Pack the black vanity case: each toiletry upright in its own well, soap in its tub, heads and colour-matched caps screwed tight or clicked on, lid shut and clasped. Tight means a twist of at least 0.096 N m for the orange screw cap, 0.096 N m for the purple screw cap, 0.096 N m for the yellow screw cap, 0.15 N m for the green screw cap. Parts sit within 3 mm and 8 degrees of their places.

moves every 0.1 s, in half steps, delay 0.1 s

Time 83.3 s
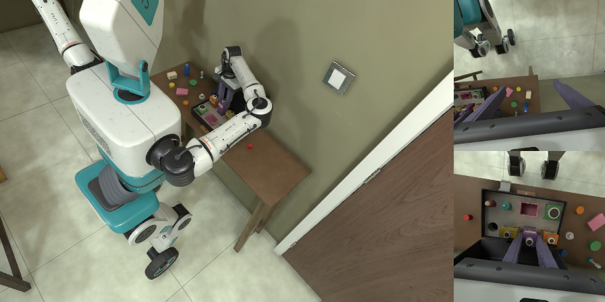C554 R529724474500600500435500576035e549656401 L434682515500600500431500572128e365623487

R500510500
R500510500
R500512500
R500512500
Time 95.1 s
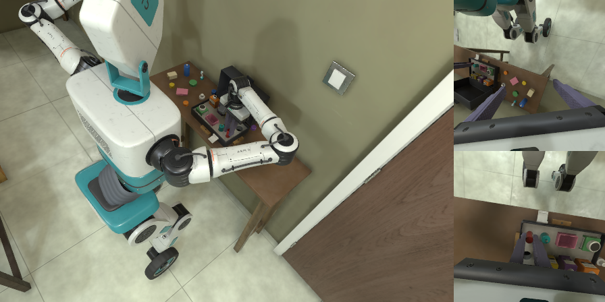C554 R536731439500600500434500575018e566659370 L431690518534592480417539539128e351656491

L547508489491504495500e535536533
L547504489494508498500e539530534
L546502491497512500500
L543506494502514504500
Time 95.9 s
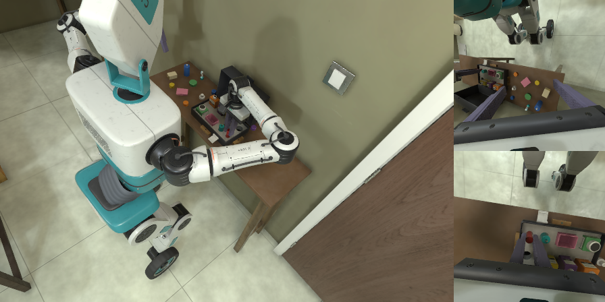C554 R536731439500600500434500575018e565658370 L450693515528592472424539552128e373670507

L526496509516518513500
L521492512517516514500
L517488511518514512500
Re500500500 L513484513517510511500e493396492
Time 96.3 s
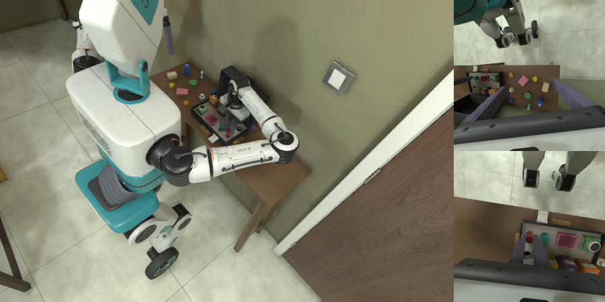C554 R536731439500600500434500575018e565659370 L456692517515597481429524566128e385668512

L510484513517508511500e495402491
L505482519517506511500e506424492
L504482514515506510500e514456496
L504488511512504507500e514476499
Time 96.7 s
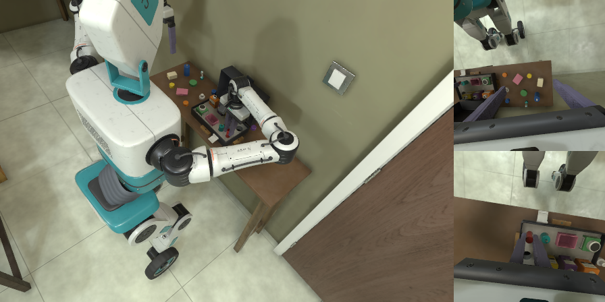C554 R536731439500600500434500575018e565658370 L458688520505600492433509573128e387652512

L502490510509504505500e511482499
L501492506506502505500
L500494503
hold
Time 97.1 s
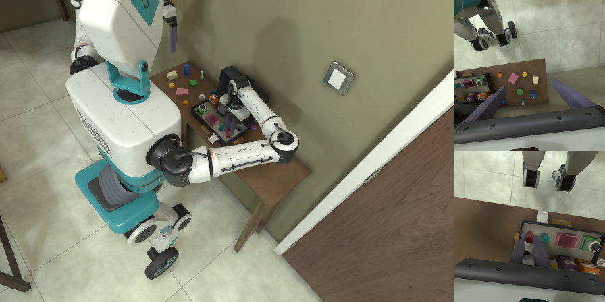C554 R536731439500600500434500575018e565658370 L458686522500600499434501575128e390648511

hold
hold
R500502500500500500511
hold
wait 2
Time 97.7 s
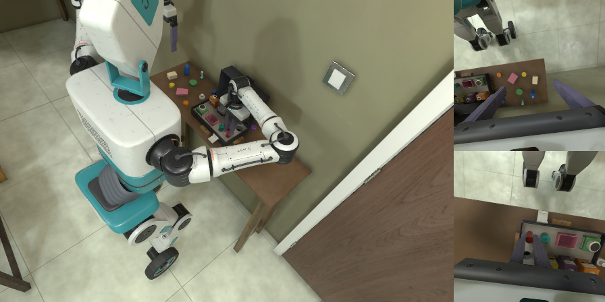C554 R536731439500600500434500575018e565658370 L458685522500600500434500575128e390647511

hold
R500498500
hold
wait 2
R500486500 L508512506501500498460
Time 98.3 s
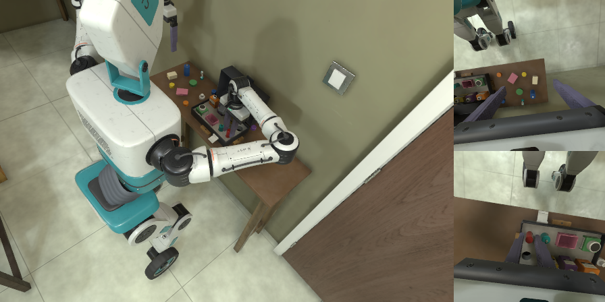C554 R536731439500600500434500575029e565659370 L458685522500600500434500575128e390647511

R503468497 L517526517501500498460
R509450486 L530544527501502498460
R517440470 L542558534503500497500
R530444447 L550568540507500495500
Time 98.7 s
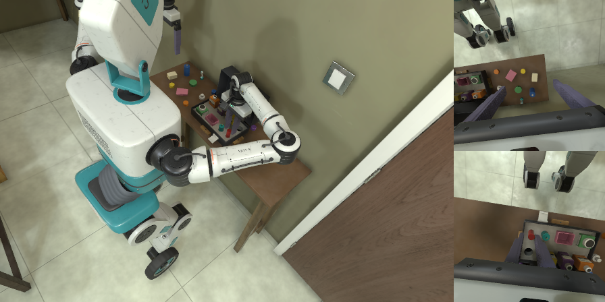C554 R537722436500600500434500575029e566656368 L463693526501600500435500576122e392649512

R540456429 L553574546508500493460e528514507
R543462422 L555576547506500492460
R544464420 L553574548506500492500
R546464418 L552572544505500494500
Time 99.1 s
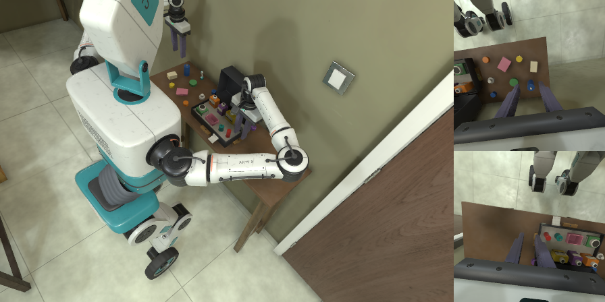C554 R546712421500600501434499575029e567653351 L475709536505600504434500576050e399653514

R546464418 L545566537504500495500
R544464420 L528552523
R544464420e480496427 L510536510503500497500
R542464423 L503518503
